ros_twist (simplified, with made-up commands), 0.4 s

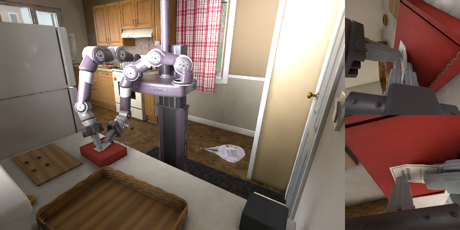R 529 -71 65, 5 42 -91, -99 14 1, 0. L 473 -77 66, 90 19 -40, -41 5 -91, 10. Base. Camera 1071 676 566, -81 -46 -36, -49 87 1

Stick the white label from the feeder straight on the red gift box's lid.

right_twist: {linear: {x: 0.000, y: 0.000, z: 0.000}, angular: {x: 0.00, y: 0.00, z: 0.00}}
right_gripper: {position: 0.000}
left_twist: {linear: {x: -0.026, y: 0.004, z: 0.001}, angular: {x: 0.00, y: 0.00, z: 0.00}}
left_gripper: {position: 0.010}
cmd_vel: {linear: {x: 0.000, y: 0.000}, angular: {z: 0.000}}
